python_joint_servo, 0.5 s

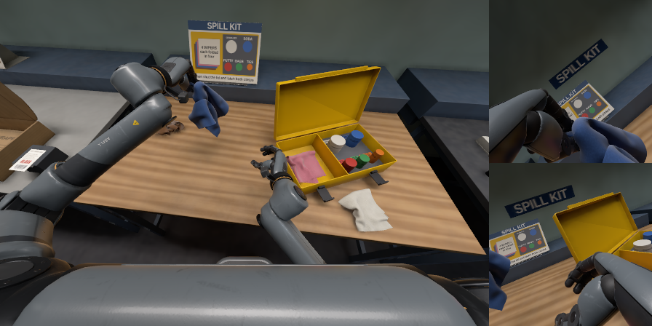R joints -19 17 -42 128 -42 -48 111, 473 -54 193, 58 61 -54, 76 -65 9, 42, tips 17 18 124, 26 76 124, 6 76 124, -13 40 66. L joints 29 56 -27 122 21 -53 48, 646 171 362, 54 -13 -83, -81 21 -55, 0, tips 17 -36 124, 24 -52 126, 6 -49 125, -14 -42 56. Torso joints 716. Base. Head 0 55. Camera 122 0 660, 57 0 -82, 0 -100 0
right.servo_j([-0.323, 0.289, -0.729, 2.231, -0.742, -0.838, 1.930])
right.gripper.move(0.042)
right.move_thumb(0.017, 0.018, 0.124)
right.move_index(0.026, 0.076, 0.124)
right.move_middle(0.006, 0.076, 0.124)
right.move_ring(-0.013, 0.040, 0.066)
left.servo_j([0.510, 0.985, -0.475, 2.131, 0.363, -0.924, 0.839])
left.gripper.move(0.000)
left.move_thumb(0.017, -0.036, 0.124)
left.move_index(0.024, -0.052, 0.126)
left.move_middle(0.006, -0.049, 0.125)
left.move_ring(-0.014, -0.042, 0.056)
torso.move(0.716)
base.move(0.000, 0.000, 0.000)
head.move(0.001, 0.961)

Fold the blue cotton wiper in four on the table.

right.servo_j([-0.478, 0.210, -0.715, 2.197, -0.971, -0.643, 2.211])
right.move_thumb(0.017, 0.017, 0.124)
right.move_ring(-0.013, 0.041, 0.066)
left.servo_j([0.457, 0.958, -0.409, 2.253, 0.223, -0.900, 0.894])
left.move_thumb(0.019, -0.056, 0.117)
left.move_index(0.023, -0.042, 0.121)
left.move_middle(0.006, -0.039, 0.120)
